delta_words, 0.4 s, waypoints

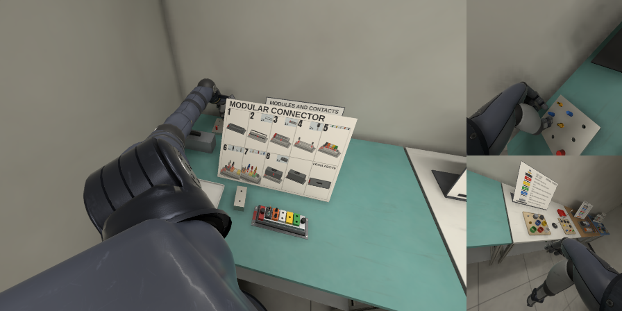R 495 310 -204, 0 100 0, 85 0 52, 96, tips 15 -12 123, 21 106 124, 4 106 125, -13 107 122, -28 104 102. L -38 595 775, 0 100 0, -48 0 -87, 7, tips 15 -31 124, 15 -62 126, 7 -43 74, -10 -41 66, -21 -40 59. Base. Head 59 49. Camera 647, 0 75 66, 100 0 0

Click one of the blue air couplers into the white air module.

R right 0 L down 14 tipaway 0 open 1i500500500m500500500l500500500 B500500500
